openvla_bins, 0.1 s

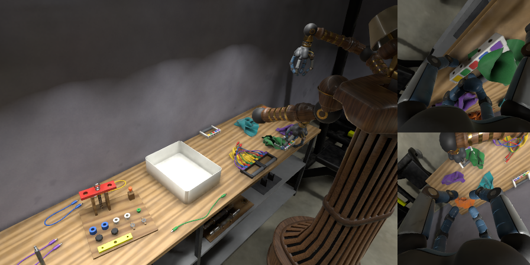R 700 -419 1866, -6 84 54, -78 -37 50, 44, tips 0 -32 178, 31 0 179, 0 31 178, -32 0 179. L 714 81 2060, -19 74 65, -72 34 -60, 105, tips 0 150 153, 30 0 178, 0 26 114, -30 0 179. Base. Camera 1170, 5 -84 -54

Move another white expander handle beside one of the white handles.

128 128 128 128 128 128 57 128 128 128 128 128 128 128 128 128 128 128 128 128 128 128 128 128 128 137 128 128 128 129 128 129 128 128 128 128 128 128 128 128 128
